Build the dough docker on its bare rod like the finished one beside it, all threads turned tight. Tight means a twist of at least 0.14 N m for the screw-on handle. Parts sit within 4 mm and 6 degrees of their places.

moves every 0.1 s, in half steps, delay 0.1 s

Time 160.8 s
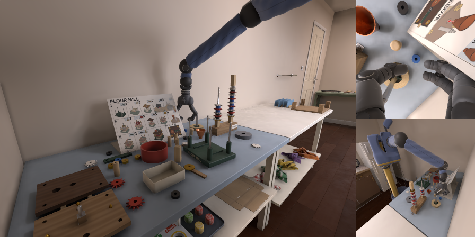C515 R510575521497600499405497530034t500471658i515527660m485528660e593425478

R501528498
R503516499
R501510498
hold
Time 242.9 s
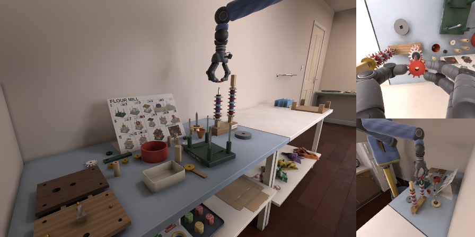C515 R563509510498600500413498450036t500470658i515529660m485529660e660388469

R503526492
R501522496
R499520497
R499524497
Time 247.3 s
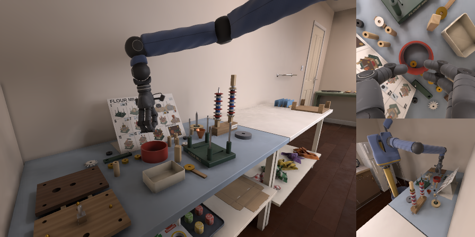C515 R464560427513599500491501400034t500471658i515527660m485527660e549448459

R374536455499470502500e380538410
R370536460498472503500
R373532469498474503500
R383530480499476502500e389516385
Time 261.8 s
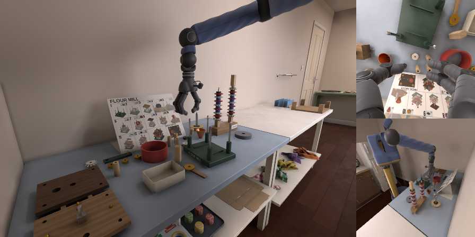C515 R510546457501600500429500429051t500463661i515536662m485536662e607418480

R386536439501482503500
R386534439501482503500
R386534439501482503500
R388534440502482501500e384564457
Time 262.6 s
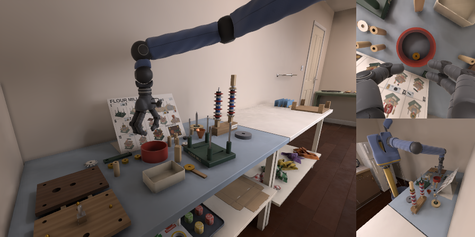C515 R460563432501600499451500413051t500463661i515536662m485536662e558445464

R382530453501486503500
R380530456502486504500e390540413
R378528458502486504500e390536403
R379526461503488502500e389528390
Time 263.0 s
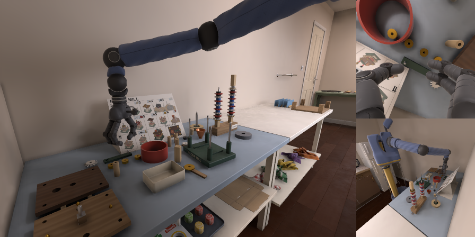C515 R435571422501600499461499408051t500463661i515536662m485536662e535455448

R390524466503490502500e397528386
R401520471502492504500e405524387
R424520480
R446516487502496504500
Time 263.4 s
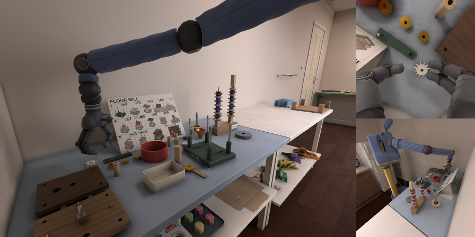C515 R411577414501600499468499405051t500463661i515536662m485536662e514460425

R475514495
R493512500
R502508501
R504506501
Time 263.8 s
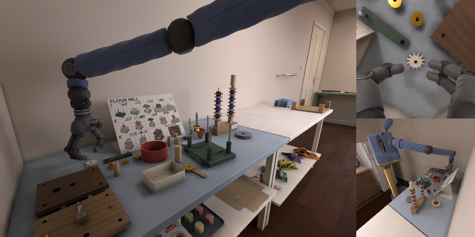C515 R402581412500600500470500405051t500463661i515536662m485536662e507462414

R503502499
hold
R504496498
hold
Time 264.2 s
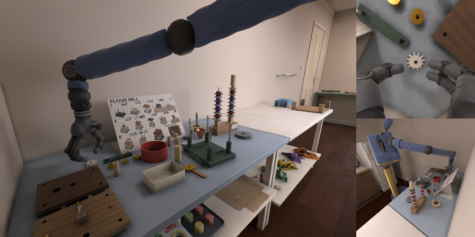C515 R402582412500600500470500405051t500463661i515536662m485536662e507463414

hold
hold
hold
hold
R506494499
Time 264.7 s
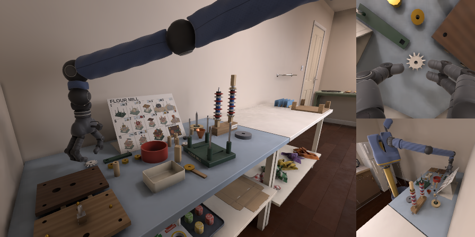C515 R402582412500600500470500405051t500463661i515536662m485536662e507463414

R507494500
hold
hold
hold
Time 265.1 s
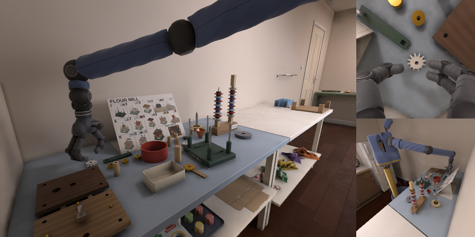C515 R403582412500600500470500405051t500463661i515536662m485536662e507463415

R504508498t500501499i500499499m500499499
R504520498
R505526496500502500500
R504526498t500500499i500500499m500500499
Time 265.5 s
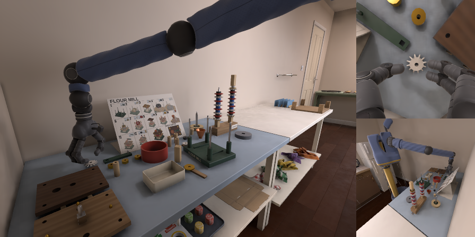C515 R403586412500600500469500405049t500464660i515535661m485535661e507465413

R504522498
R505518496
R505508496
R504502498
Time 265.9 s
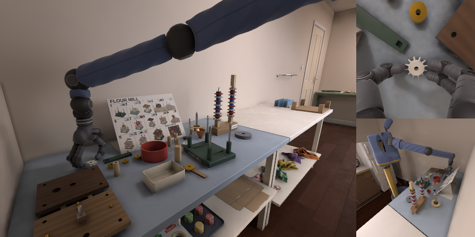C515 R403591412500600500469500405049t500464659i515535661m485535661e506467411

hold
Rt500505499i500495499m500495499
hold
hold
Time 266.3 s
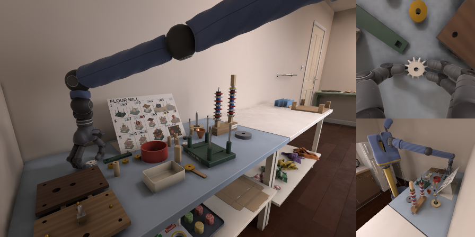C515 R403591412500600500469500405042t500467659i515532660m485532660e506468411

Rt500506500i500495500m500495500
Ri500495500m500495500
Rt500501500i500500501m500500501
Rt500502498i500499499m500499499
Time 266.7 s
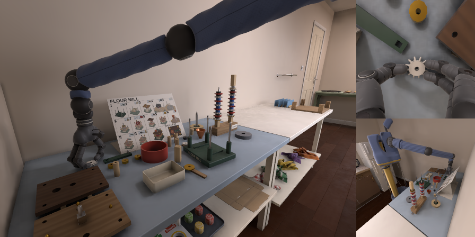C515 R403591412500600500469500405036t500470659i515529660m485529660e506468411

Rt500503498i500498499m500498499
hold
hold
hold
R506492499
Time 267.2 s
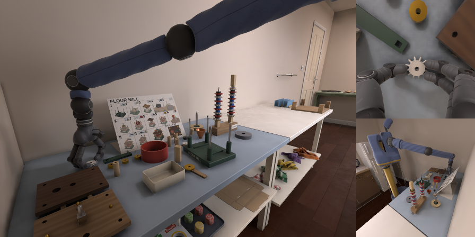C515 R403591412500600500469500405036t500470659i515529660m485529660e506468411

R506490499
R504486498
R502474497
R504462498
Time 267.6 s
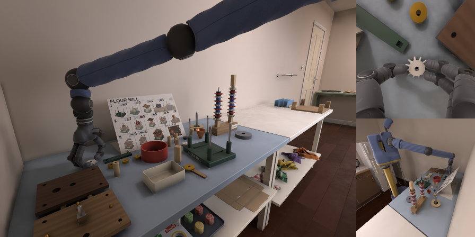C515 R403590412500600500469500405036t500470659i515529660m485529660e507467412

R513456502
R525456505500502500500
R545458512500504500500
R567458519498504499500
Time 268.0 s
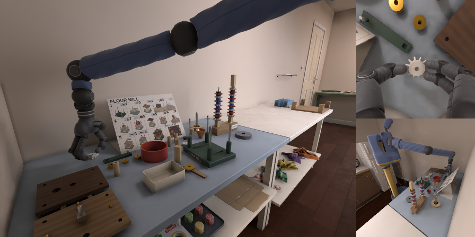C515 R406581413499600500468500405036t500470659i515529660m485529660e510463419

R590456528498506499500
R604454532498510499500
R614452539498512499500e583470591
R616450543499512497500
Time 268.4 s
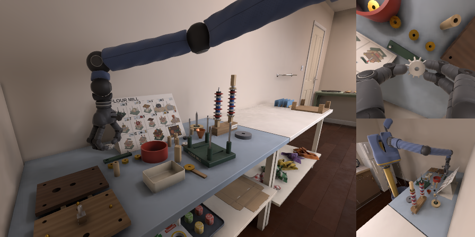C515 R425572419499600500463500407036t500470659i515529660m485529660e526459439

R616450550499512497500
R614452554497512498500
R610452558497514498500
R610452563498516499500
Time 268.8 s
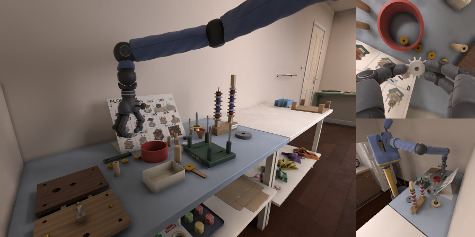C515 R449563430499600500455500411036t500470659i515529660m485529660e547450458

R606450565498516499500
R606452568499516497500
R605452570499516497500
R604452571498518499500
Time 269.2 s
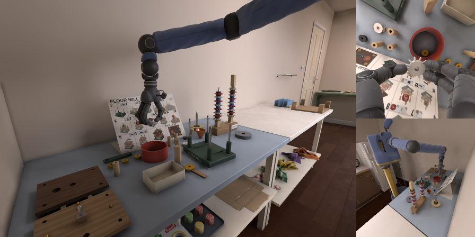C515 R471553444499600501445500417036t500470659i515529660m485529660e569439470

R603452573498518499500
R601450572498516499500
R600450571499516497500e597450521
R600448571499518497500e595456514
